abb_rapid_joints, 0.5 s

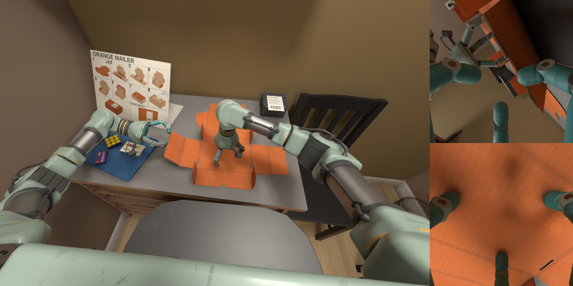R joints 63 10 -77 81 99 -113 14, 503 1 17, 1 1 -100, -1 100 1, 101, tips 0 -57 147, 51 29 146, -51 30 147. L joints 38 45 -37 68 154 -98 -61, 503 232 89, 0 -93 -36, 1 36 -93, 45, tips 0 27 133, 28 -16 133, -27 -16 133. Torso joints 407. Base. Head 5 52. Camera 97 9 615, 61 5 -79, 9 -100 0
T_ROB_R: MoveAbsJ [62.9,9.7,-76.6,80.9,99.5,-113.5,14.1], vmax, fine, tool0;
T_ROB_R: g_MoveTo 101.0;
T_ROB_R: Set_thumb [0.0,-57.4,146.7];
T_ROB_R: Set_index [50.9,28.7,146.0];
T_ROB_R: Set_middle [-51.3,30.5,146.7];
T_ROB_L: MoveAbsJ [37.6,44.9,-36.7,68.0,153.8,-98.1,-61.5], vmax, fine, tool0;
T_ROB_L: g_MoveTo 44.5;
T_ROB_L: Set_thumb [0.0,27.2,133.0];
T_ROB_L: Set_index [27.6,-15.5,132.9];
T_ROB_L: Set_middle [-27.5,-16.4,132.8];
Set_torso [407.2];
Set_base [0.0,0.0,0.0];
Set_head [5.0,52.0];

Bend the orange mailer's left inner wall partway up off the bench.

T_ROB_R: MoveAbsJ [61.9,9.2,-76.9,79.8,97.8,-112.6,13.5], vmax, fine, tool0;
T_ROB_R: g_MoveTo 102.5;
T_ROB_R: Set_thumb [0.0,-56.0,147.2];
T_ROB_R: Set_index [48.7,34.2,146.7];
T_ROB_R: Set_middle [-52.9,31.0,146.5];
T_ROB_L: MoveAbsJ [43.3,44.9,-40.9,88.7,139.5,-84.7,-43.7], vmax, fine, tool0;
T_ROB_L: g_MoveTo 48.2;
T_ROB_L: Set_thumb [0.0,32.7,134.6];
T_ROB_L: Set_index [27.9,-16.0,132.5];
T_ROB_L: Set_middle [-27.9,-16.0,132.5];
Set_base [0.0,0.1,0.0];
Set_head [5.2,52.0];
